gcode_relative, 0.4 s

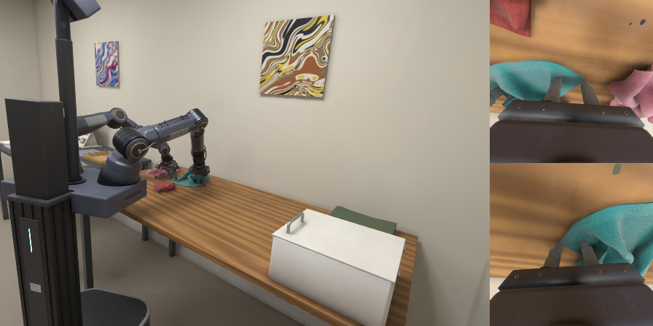R 638 -302 24, 31 -4 -95, 13 99 0, 38. L 649 -102 24, 35 -13 -93, 34 94 0, 38. Base. Camera -897 -864 550, 96 18 -23, 21 -98 8

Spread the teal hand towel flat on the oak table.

T1 G91 G1 X0.2 Y0.2 Z-3.8
T2 G91 G1 X0.0 Y-0.3 Z-4.1
